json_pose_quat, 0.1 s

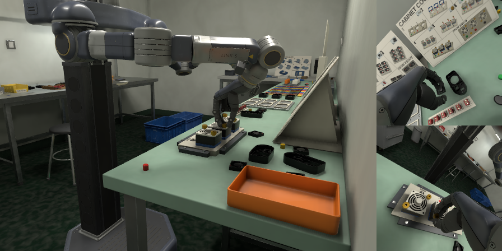R 513 -54 70, 0 0 -100, -98 21 0, 10, tips 15 34 125, 24 59 126, 6 58 125, -10 40 66, -22 39 59. L 450 405 98, 0 0 -100, -100 0 0, 22, tips 16 -28 125, 24 -65 125, 6 -65 125, -10 -40 66, -22 -40 59. Base. Camera 775 -791 267, -45 85 -26, 88 47 0
{"right": {"position": [0.513, -0.054, 0.070], "rotation": [0.001, 0.629, -0.777, -0.002], "gripper": 0.010, "thumb": [0.015, 0.034, 0.125], "index": [0.024, 0.059, 0.126], "middle": [0.006, 0.058, 0.125], "ring": [-0.010, 0.040, 0.066], "little": [-0.022, 0.039, 0.059]}, "left": {"position": [0.450, 0.405, 0.098], "rotation": [0.001, 0.708, -0.707, 0.002], "gripper": 0.022, "thumb": [0.016, -0.028, 0.125], "index": [0.024, -0.065, 0.125], "middle": [0.006, -0.065, 0.125], "ring": [-0.010, -0.040, 0.066], "little": [-0.022, -0.040, 0.059]}, "base": [0.000, 0.000, 0.000]}

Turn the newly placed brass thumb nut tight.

{"right": {"rotation": [0.001, 0.629, -0.777, -0.001], "gripper": 0.000, "thumb": [0.016, 0.045, 0.121], "index": [0.023, 0.054, 0.124], "middle": [0.006, 0.055, 0.123], "ring": [-0.010, 0.040, 0.063], "little": [-0.021, 0.039, 0.056]}, "left": {"thumb": [0.015, -0.028, 0.125], "middle": [0.006, -0.066, 0.125], "little": [-0.021, -0.040, 0.059]}}
